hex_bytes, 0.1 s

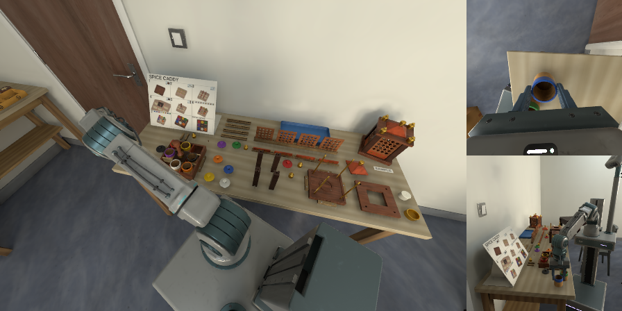R -550 683 565, 0 100 0, 9 0 100, 50. Base. Head -55 52. Camera 743, 0 79 62, 100 0 0

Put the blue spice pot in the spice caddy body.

7BF7FA7148007FC7C7A28800800800800800
